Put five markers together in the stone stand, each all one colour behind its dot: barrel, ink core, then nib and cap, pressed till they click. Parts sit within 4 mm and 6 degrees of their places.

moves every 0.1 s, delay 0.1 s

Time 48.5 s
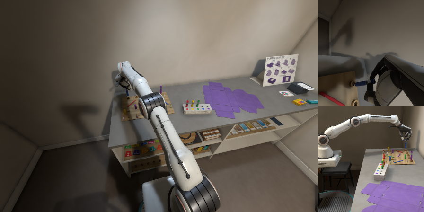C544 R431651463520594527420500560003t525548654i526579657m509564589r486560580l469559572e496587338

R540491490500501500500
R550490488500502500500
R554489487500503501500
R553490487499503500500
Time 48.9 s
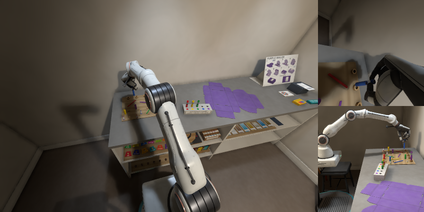C544 R448647459520594528421499561003t524548654i526579657m509564589r486560580l469559572e504571332

R554490487499503500500
R554490487499503500500
R553489487499503500500
R553490488499503499500
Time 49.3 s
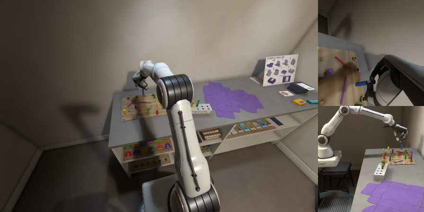C544 R471643454521594527424498565003t524548654i526579657m509564589r486560580l469559572e515558324

R555490488499504499500
R554490487499504499500
R553489487499504500500
R552489488499503500500
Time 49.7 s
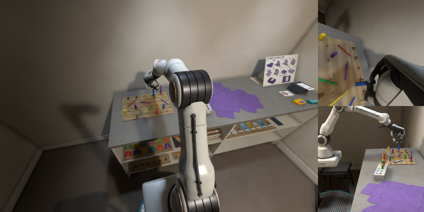C544 R494639448522594527427498569003t525548654i526579657m509564589r486560580l469559572e524550316

R553490488499503499500
R554490488499504499500
R554489488499504500500
R554489488499504500500
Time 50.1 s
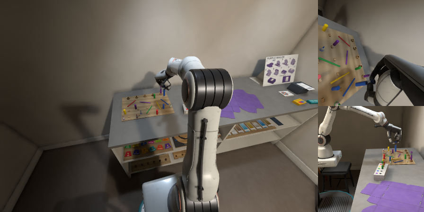C544 R517635443523594525431498572003t524548654i526579657m509564589r486560580l469559572e531545308

R553490488500504499500
R553490488500504499500
R553490487499504500500
R554490487499504500500
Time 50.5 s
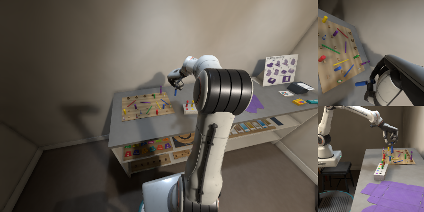C544 R540631438524594525435497576003t524548654i526579657m509564589r486560580l469559572e537542302

R553490488500504499500
R554489488500503499500
R553490487499503500500
R552491488499503500500
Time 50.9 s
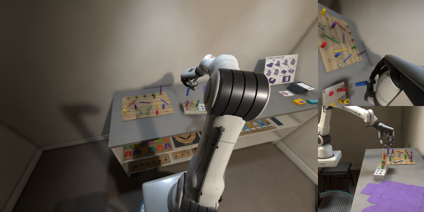C544 R563627433525594524439497579003t524548654i526579657m509564589r486560580l469559572e542541299

R551496488500503499500
R550503488500503499500
R543515489500503500500
R534525492500503500500
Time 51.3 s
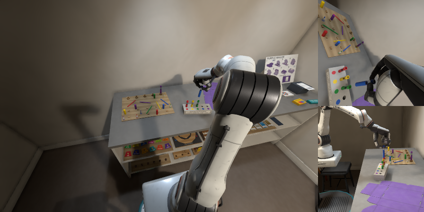C544 R585627428526594523442496581003t524548654i526579657m509564589r486560580l469559572e547542298

R523534494
R514537496500502499500
R506534497
R502525498500501499500
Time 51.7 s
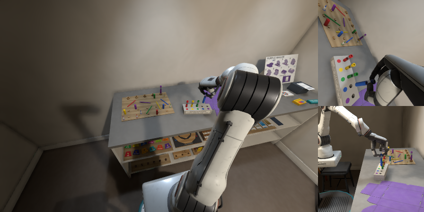C544 R594642426526594522445496583003t524548654i526579657m509564589r486560580l469559572e553544302

R500515498
R499505499
hold
R499499499
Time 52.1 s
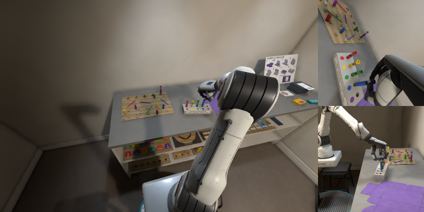C544 R594648425527594521445497583003t524548654i526579657m509564589r486560580l469559572e554546304

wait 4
R499499499
R498499499
hold
hold
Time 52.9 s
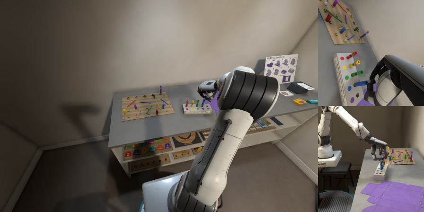C544 R594648425527594521445497583003t524548654i526579657m509564589r486560580l469559572e554546304

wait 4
R500502499
R500504500
R500506500
R500506499
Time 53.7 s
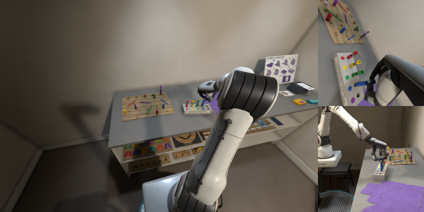C544 R594649426527594521445497584003t524548654i526579657m509564589r486560580l469559572e554546304

R499507498
R499507499
hold
R500500499
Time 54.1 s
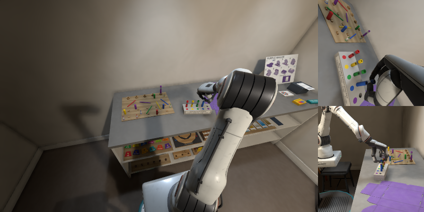C544 R594653426527594521445497584003t524548654i526579657m509564589r486560580l469559572e554546305

hold
hold
R500507499
R500515499
R499517499
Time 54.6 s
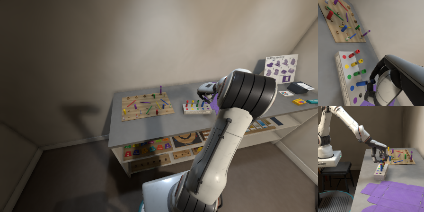C544 R594654426527594521445497583003t524548654i526579657m509564589r486560580l469559572e555547306

R499512499
hold
R500500499
hold
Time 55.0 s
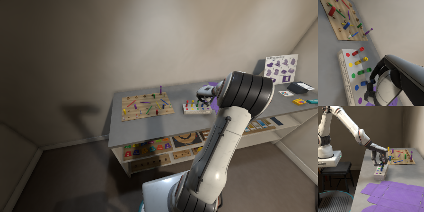C544 R594659426527594521445497584003t524548654i526579657m509564589r486560580l469559572e556548308

hold
R499499499500499500500t500503499i500497498
R499499499500498500500t500501500i500499500
Rt500499500i500501500
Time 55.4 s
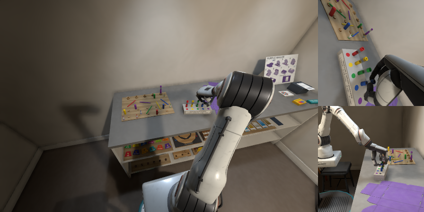C544 R594659426527594522444497583003t524547654i526579657m509564589r486560580l469559572e556548308

R500499499500499500500t500498500i500502500
Rt500497499i500502499
Rt500497500i499503500
Rt500493500i499511500m500498506r500500504l501498504
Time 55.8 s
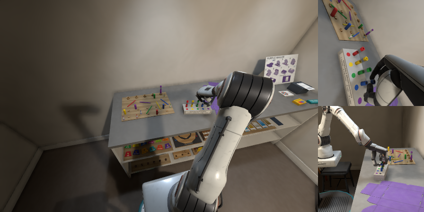C544 R594659426527594522443497582007t524545654i526582656m509564589r486560580l469559572e556548308

Rt500495500i499510500m500497510r500498505l500498504
R499497499t500502500i500503500m500497511r500496506l501497508
R499487499t500499500i499503500m499500509r500498507l500499505
R498476500t500498501i499504500m499501506l500500505
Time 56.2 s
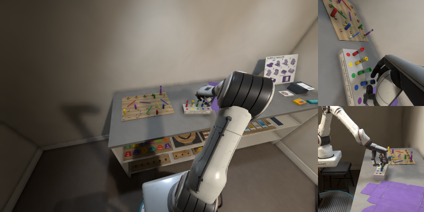C544 R594659426526594522443497582012t524542654i525590657m509561600r486557586l469556579e556548308

R490470506500501500500m500500503r500500506l501500502
R479470513t500498500m500500502r500500503l501500502
R466481520500502499500i500501500m500500502r500500503l501500502
R458494525500503499500r500500502l500500502
